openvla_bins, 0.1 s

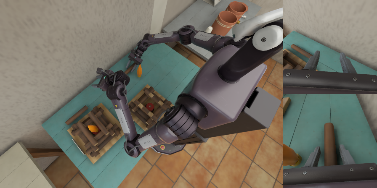R -97 -213 1107, -52 79 34, -77 -60 21, 49. L -263 -74 771, -79 0 61, 30 -87 38, 52. Base. Camera 964, 5 -39 -92

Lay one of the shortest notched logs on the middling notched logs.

128 129 128 127 127 130 88 128 128 128 128 128 128 121 128 128 128
